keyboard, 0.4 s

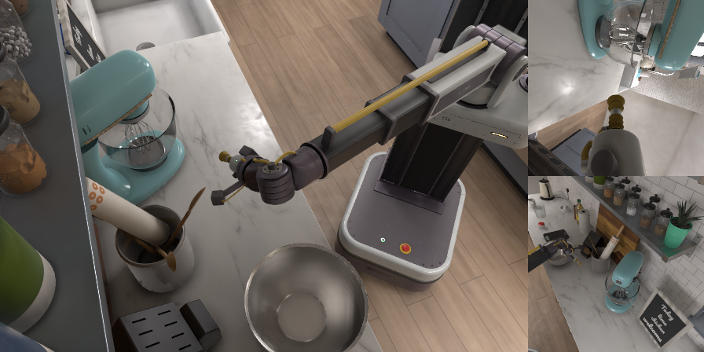R -95 780 586, -60 44 67, -53 -85 8, 40. Camera 1012, 0 83 56, 100 0 0

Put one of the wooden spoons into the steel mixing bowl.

> d1 f6 s83 i8 e1 j14
